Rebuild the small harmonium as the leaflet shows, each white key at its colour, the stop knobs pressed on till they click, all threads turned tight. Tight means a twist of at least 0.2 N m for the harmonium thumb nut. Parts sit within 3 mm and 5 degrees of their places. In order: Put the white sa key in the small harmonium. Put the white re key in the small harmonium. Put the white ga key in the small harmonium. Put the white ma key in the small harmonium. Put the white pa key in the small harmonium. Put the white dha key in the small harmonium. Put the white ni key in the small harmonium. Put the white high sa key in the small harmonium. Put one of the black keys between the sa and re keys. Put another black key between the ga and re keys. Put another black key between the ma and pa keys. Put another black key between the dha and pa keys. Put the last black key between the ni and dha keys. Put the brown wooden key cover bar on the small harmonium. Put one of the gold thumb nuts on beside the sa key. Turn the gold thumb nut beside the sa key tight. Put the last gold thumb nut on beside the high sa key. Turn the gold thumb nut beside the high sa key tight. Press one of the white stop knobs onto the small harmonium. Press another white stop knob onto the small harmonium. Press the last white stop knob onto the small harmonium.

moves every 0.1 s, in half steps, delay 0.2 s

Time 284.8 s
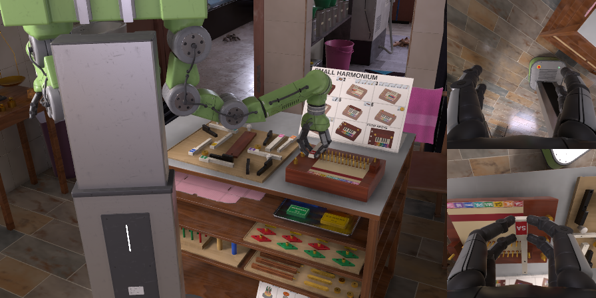C526 R573698639499600500415499552017t518483646i518516645m482516645r482483645e500647617 L334671686500600500600500501126t518574647i518426647m482426647r482574647e365635621

R499518498
R499512498
R501506497
R499502498
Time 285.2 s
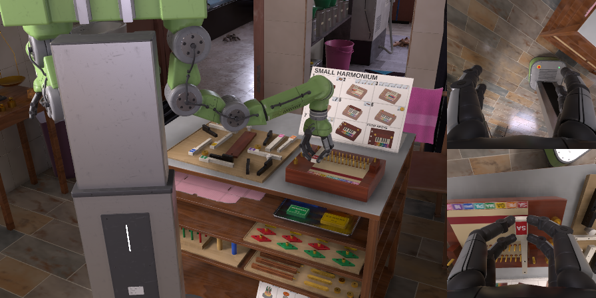C526 R574702638500600500415500553017t518483646i518516645m482516645r482483645e501649617 L333671686500600500600500501126t518574647i518426647m482426647r482574647e365635621

hold
hold
hold
hold
R498498497
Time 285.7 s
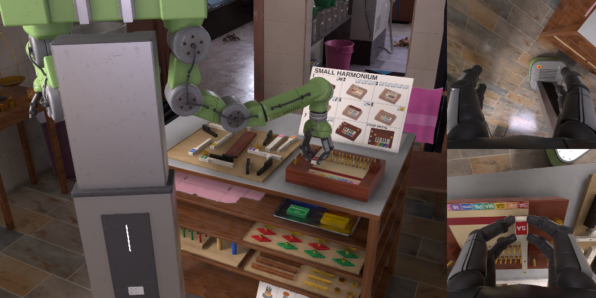C526 R574703638500600500415500553017t518483646i518516645m482516645r482483645e501649617 L333671686500600500600500501126t518574647i518426647m482426647r482574647e365635621

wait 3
R497498499
hold
R499498498
hold
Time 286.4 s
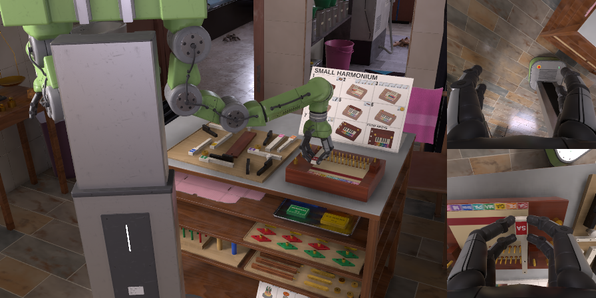C526 R574703638500600500415500553017t518483646i518516645m482516645r482483645e500649617 L333671686500600500600500501126t518574647i518426647m482426647r482574647e365635621

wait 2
R499496498
hold
R496496498
R492498496
R492498496
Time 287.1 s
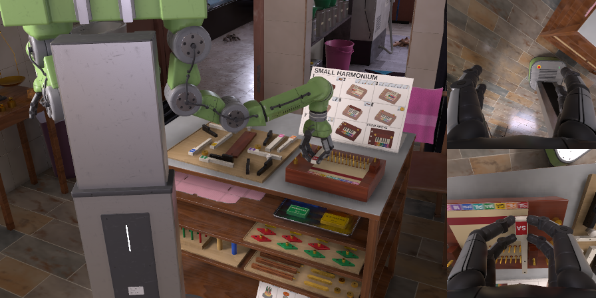C526 R574703638500600500415500553017t518483646i518516645m482516645r482483645e500649617 L333671686500600500600500501126t518574647i518426647m482426647r482574647e365635621

R492500496
hold
hold
Rr500517493
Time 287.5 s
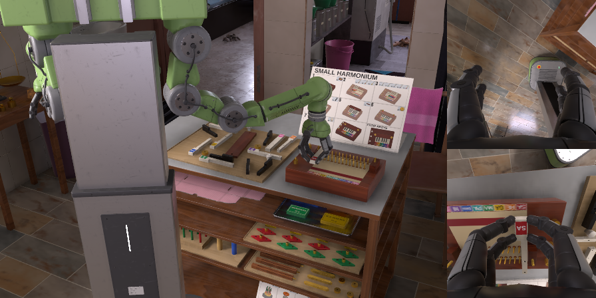C526 R573703637500600500415500553017t518483646i518516645m482516645r482483645e499650616 L333671686500600500600500501126t518574647i518426647m482426647r482574647e365635621

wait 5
R499502498
R498506497
R498514497
R499520498
